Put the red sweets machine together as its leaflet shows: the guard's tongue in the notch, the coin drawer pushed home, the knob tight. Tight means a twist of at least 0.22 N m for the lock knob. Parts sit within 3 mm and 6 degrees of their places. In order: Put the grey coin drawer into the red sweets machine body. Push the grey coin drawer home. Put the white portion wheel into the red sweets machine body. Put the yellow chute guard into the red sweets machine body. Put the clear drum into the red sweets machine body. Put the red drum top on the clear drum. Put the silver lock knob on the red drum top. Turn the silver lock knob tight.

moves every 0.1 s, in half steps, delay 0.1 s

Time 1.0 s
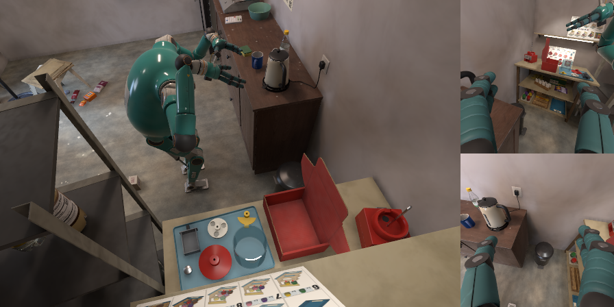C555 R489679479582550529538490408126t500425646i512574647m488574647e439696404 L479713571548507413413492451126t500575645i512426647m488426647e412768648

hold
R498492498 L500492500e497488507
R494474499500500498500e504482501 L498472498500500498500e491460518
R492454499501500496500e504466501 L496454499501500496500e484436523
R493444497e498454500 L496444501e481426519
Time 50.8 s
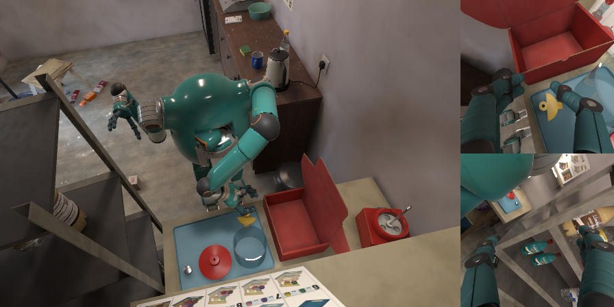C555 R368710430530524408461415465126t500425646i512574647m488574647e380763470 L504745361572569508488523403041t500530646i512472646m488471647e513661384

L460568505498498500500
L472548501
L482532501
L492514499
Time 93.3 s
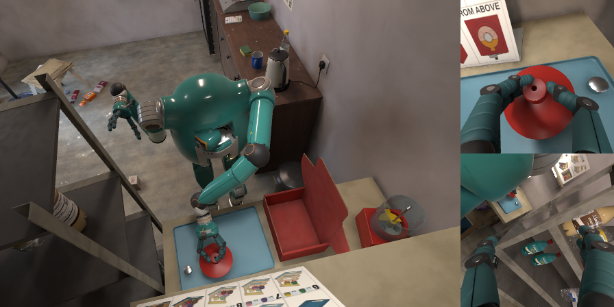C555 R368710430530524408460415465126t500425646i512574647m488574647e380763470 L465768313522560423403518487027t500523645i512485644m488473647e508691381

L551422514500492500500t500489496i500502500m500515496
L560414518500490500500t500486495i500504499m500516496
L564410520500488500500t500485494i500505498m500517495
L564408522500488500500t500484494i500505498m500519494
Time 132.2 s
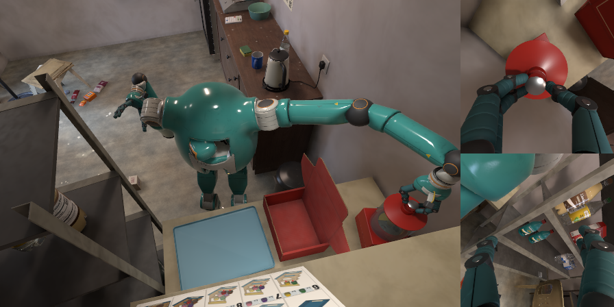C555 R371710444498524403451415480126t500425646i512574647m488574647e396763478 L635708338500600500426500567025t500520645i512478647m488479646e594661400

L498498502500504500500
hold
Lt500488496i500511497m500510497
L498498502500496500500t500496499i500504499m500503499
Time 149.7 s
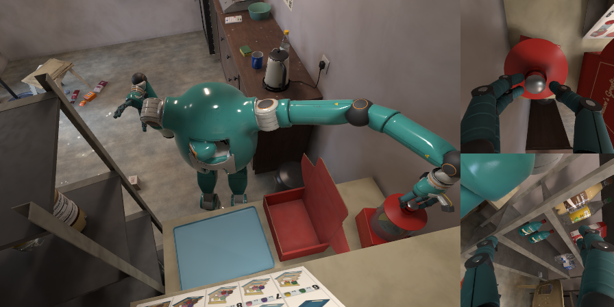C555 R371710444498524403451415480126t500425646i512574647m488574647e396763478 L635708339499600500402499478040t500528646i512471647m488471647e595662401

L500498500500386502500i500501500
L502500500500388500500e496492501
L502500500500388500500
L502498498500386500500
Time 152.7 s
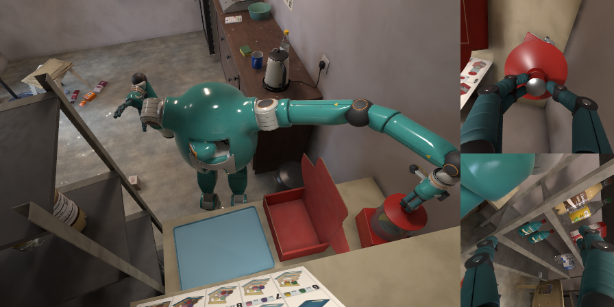C555 R371710445498524403451415480126t500425646i512574647m488574647e396763478 L636708338500600500595500531027t500522646i512479647m488478647e594661400

L500502500500610498500t500476488i500517492m500519492
L498502500500618500500t500467481i500525488m500527488
L498500500502620500500i500523490
L496500501502620498500t500467482i500524490m500527489
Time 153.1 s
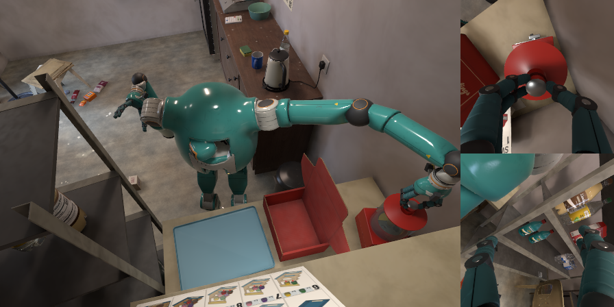C555 R371710444498524403451415480126t500425646i512574647m488574647e396763478 L636708338500600499591500458024t500521645i512482646m488479646e594661400

L494500501500620498500
L494498503500620500500
L494498503502620500500
L495500505502620498500e500496502
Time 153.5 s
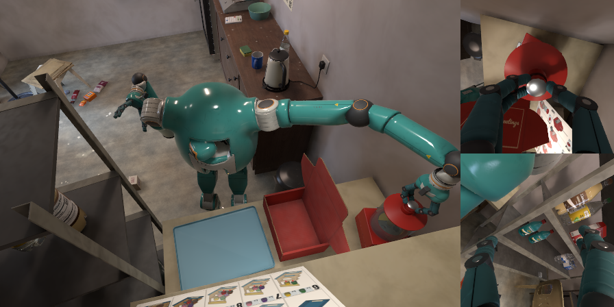C555 R371710444498524403451415480126t500425646i512574647m488574647e396763478 L636709338500600499525499403023t500521645i512482646m488480646e595662400

L495500505502620498500
L495498507502620500500
L495500507502614500500
L495500509502594500500
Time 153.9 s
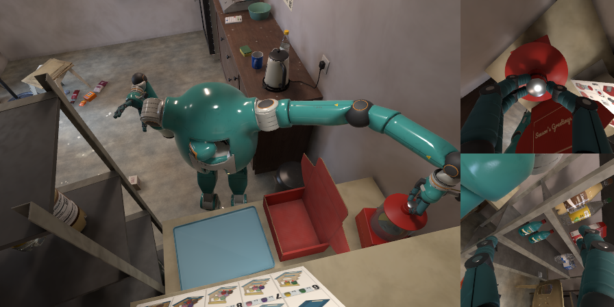C555 R371710444498524403451415480126t500425646i512574647m488574647e396763478 L636709338500600499440500420023t500521645i512482646m488480646e594662400

L497498509502572500500
L497500509502560500500
L499500508500558500500
L500500510500558500500
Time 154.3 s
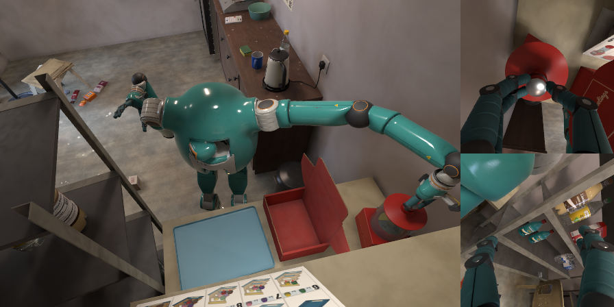C555 R371710444498524403451415480126t500425646i512574647m488574647e396763478 L635709338500600500406500467023t500521645i512481646m488479646e595662399

L499500508502558500500
L501500508502558500500
L501500508502556500500
L502498510500542498500
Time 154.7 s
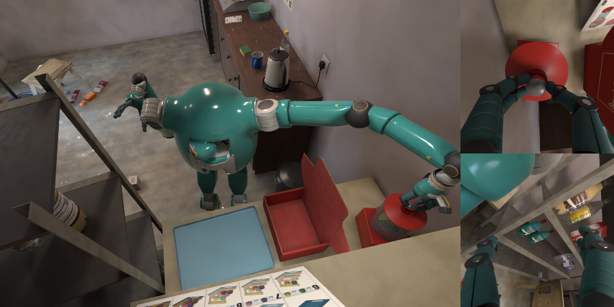C555 R371710444498524403451415480126t500425646i512574647m488574647e396763478 L635709338499600500400499504023t500521645i512481646m488479646e595662399

L502498510500528500500
L503500508500520500500
L503500508502520500500e496494501
L501498504500496500500
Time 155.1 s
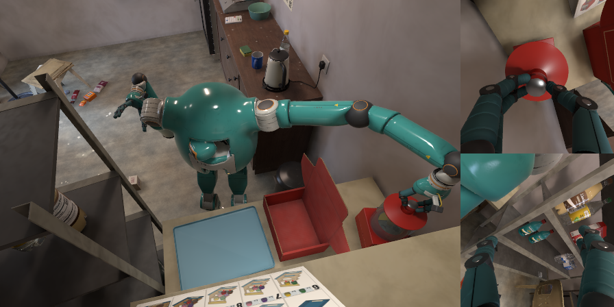C555 R371710444498524403451415480126t500425646i512574647m488574647e396763478 L635709338499600500406500533023t500521645i512481646m488479646e595663400

hold
L501498506
hold
hold
Lt500479491i500515494m500517494
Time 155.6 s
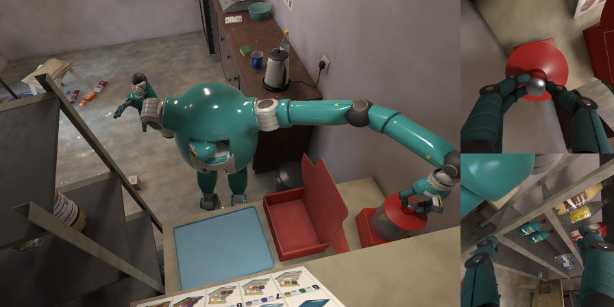C555 R371710444498524403451415480126t500425646i512574647m488574647e396763478 L635709338499600499405500532024t500521645i512481646m488479647e595662400

L501496506t500496499i500503499m500503499
Lt500501500i500499500m500499500
L501494506t500503500i500498500m500498500
L501490506t500503500i500498500m500497500
L499484504500498500500t500506500i500494500m500495500
L497472507498498498500t500510500i500488499m500491500
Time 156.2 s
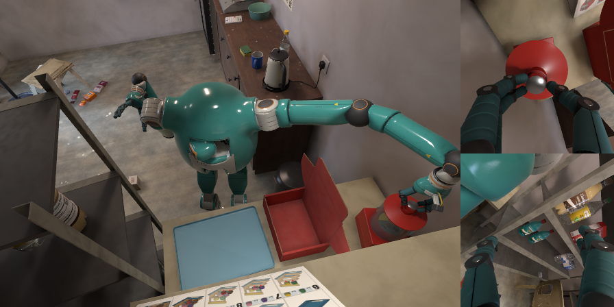C555 R371710444498524403451415480126t500425646i512574647m488574647e396763478 L635707338499600500405500532030t500524645i512477647m488476647e595661400

L492460513495498497500i500488499
L485456529489500496500i500494499
L477460542482500491500i500499500
L471468558478500488500
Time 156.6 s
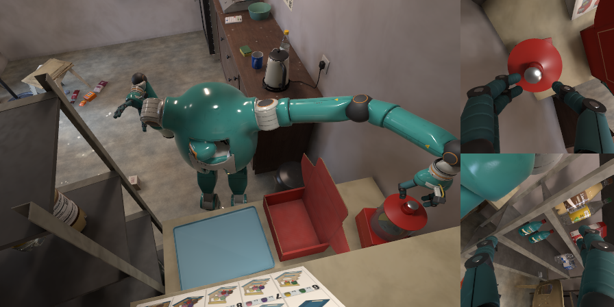C555 R371710444498524403451415480126t500425646i512574647m488574647e396763478 L633700341502600495405503531049t500533645i512465646m488468647e596661407

L465474567473500486500
L460478574469500485500e510548632
L456480576469500483500
L459482572471500485500
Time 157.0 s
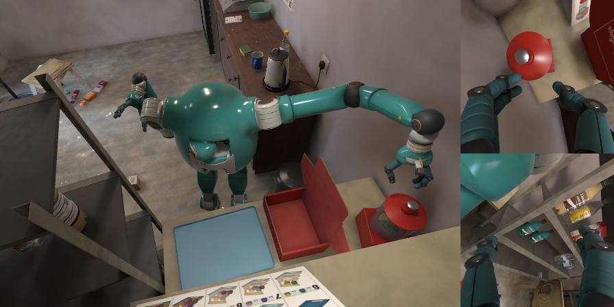C555 R371710445498524403451415480126t500425646i512574647m488574647e396763478 L627694352511597479406517530050t500534645i512466647m488467647e601670434

L466486561476500488500
L475490545482500491500
L484492527489500496500
L492496513496502499500
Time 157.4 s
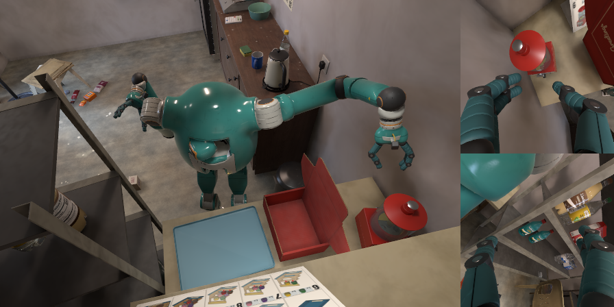C555 R371710445498524403451415480126t500425646i512574647m488574647e396763478 L619690367524588458409535523050t500534645i512467647m488467647e597679454

hold
L500502500500500500500
Le501506496
L500500500
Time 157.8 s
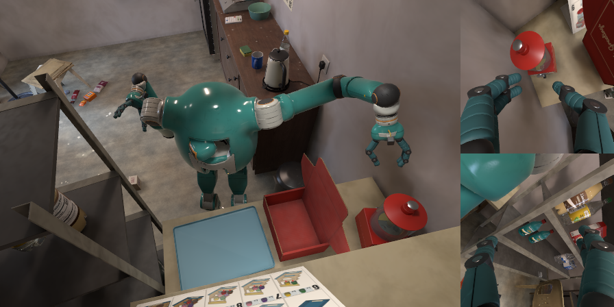C555 R371710445498524403451415480126t500425646i512574647m488574647e396763478 L618690369524587456410537523050t500534645i512467647m488467647e597681456

hold
hold
hold
hold
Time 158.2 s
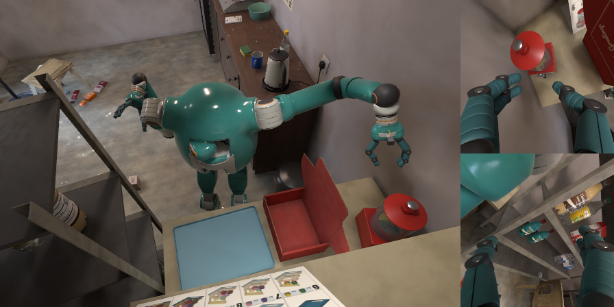C555 R371710445498524403451415480126t500425646i512574647m488574647e396763478 L618690369524587456410537523050t500534645i512467647m488467647e597681456

hold
hold
hold
hold
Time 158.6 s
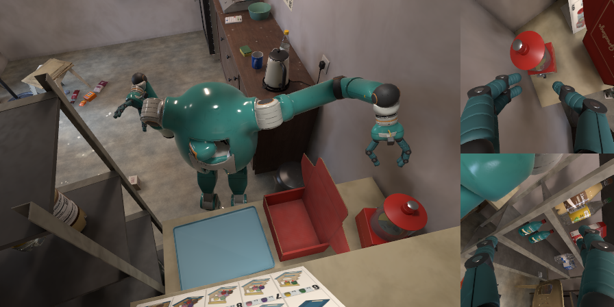C555 R371710445498524403451415480126t500425646i512574647m488574647e396763478 L618690369524587456410536523050t500534645i512467647m488467647e597681456

hold
hold
hold
hold
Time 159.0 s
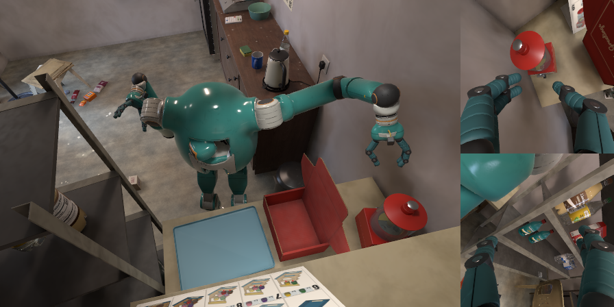C555 R371710445498524403451415480126t500425646i512574647m488574647e396763478 L618690369524587456410536523050t500534645i512467647m488467647e597681456

done
